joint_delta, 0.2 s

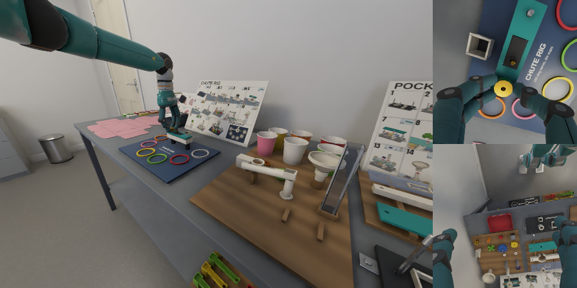R joints 99 104 -54 124 124 -107 -39, 285 -332 370, 0 0 -100, 0 100 0, 126, tips 0 -75 146, 12 74 147, -12 74 147. L joints 53 82 -52 59 -86 80 -169, 444 623 87, 0 0 -100, -92 -39 0, 20, tips 0 19 147, 12 -18 147, -12 -19 147. Torso joints 480. Base. Head 46 24. Camera 173 66 269, 64 66 -41, 72 -70 0

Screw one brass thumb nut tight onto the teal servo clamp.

Ri500500500m500500500 L500500500499500501500507t500505499i500495499m500496499 B500500500
